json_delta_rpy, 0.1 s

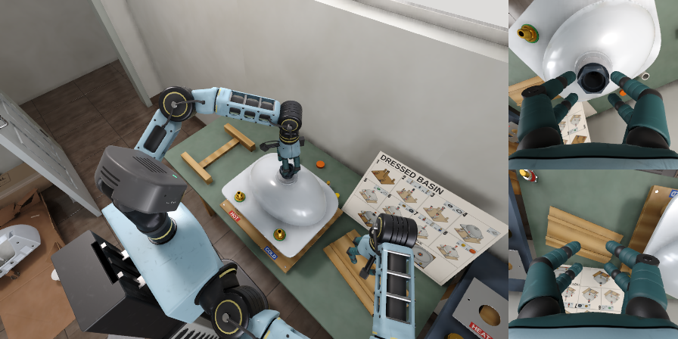R 420 -368 251, 0 0 -100, -14 99 0, 33, tips 18 -25 131, 19 25 131, -19 24 131, -19 -25 131. L 491 2 299, 0 0 -100, 55 84 0, 46, tips 19 31 131, 19 -31 131, -19 -32 131, -19 31 131. Base. Camera 82 -343 1013, 35 47 -81, 73 -68 -7

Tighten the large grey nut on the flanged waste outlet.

{"left": {"position": {"x": 0.0, "y": -0.1, "z": -4.4}, "rotation": {"roll": 0.1, "pitch": 0.1, "yaw": 0.2}, "grip": 0.42}}
